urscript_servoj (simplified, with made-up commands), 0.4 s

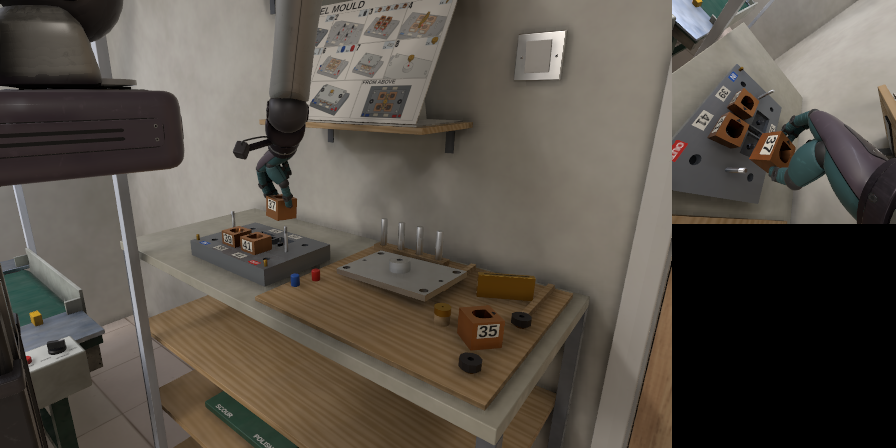R joints 3 61 29 110 -53 -15 -36, 458 270 153, 31 5 -95, -4 100 4, 44, tips 15 16 124, 23 75 125, 6 75 125, -10 43 56, -22 42 51. Torso joints 874. Base. Camera -9 -557 380, 58 76 -29, 80 -60 -1
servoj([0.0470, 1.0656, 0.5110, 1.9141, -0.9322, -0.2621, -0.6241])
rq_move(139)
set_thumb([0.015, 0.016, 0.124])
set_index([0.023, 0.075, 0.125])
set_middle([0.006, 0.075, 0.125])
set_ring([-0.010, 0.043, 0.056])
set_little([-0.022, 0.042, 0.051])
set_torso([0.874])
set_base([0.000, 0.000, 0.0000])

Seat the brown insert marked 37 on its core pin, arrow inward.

servoj([0.1788, 1.3529, 0.7393, 1.7324, -1.2096, -0.0385, -0.6982])
rq_move(177)
set_thumb([0.017, 0.052, 0.113])
set_index([0.022, 0.057, 0.121])
set_middle([0.005, 0.057, 0.119])
set_torso([0.875])
set_base([0.000, 0.000, -0.0001])
